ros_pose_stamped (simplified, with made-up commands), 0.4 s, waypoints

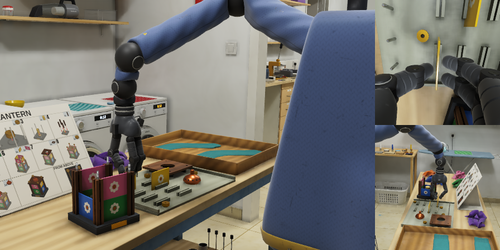R 753 -58 85, -1 -1 -100, -100 2 1, 12, tips 0 -18 176, 15 16 178, -15 17 178. Camera -242 975 506, 58 -79 -19, -80 -59 2
pose: {position: {x: 0.7532, y: -0.0578, z: 0.0847}, orientation: {x: 0.700, y: -0.715, z: -0.001, w: 0.005}}
gripper: {position: 0.0118}
thumb: {thumb_x: 0.0000, thumb_y: -0.0177, thumb_z: 0.1762}
index: {index_x: 0.0152, index_y: 0.0164, index_z: 0.1783}
middle: {middle_x: -0.0152, middle_y: 0.0169, middle_z: 0.1783}

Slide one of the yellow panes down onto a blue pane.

pose: {position: {x: 0.7536, y: -0.0581, z: 0.0705}, orientation: {x: 0.699, y: -0.715, z: 0.000, w: 0.004}}
gripper: {position: 0.0121}
thumb: {thumb_x: 0.0000, thumb_y: -0.0169, thumb_z: 0.1763}
index: {index_x: 0.0152, index_y: 0.0163, index_z: 0.1783}
middle: {middle_x: -0.0152, middle_y: 0.0162, middle_z: 0.1783}
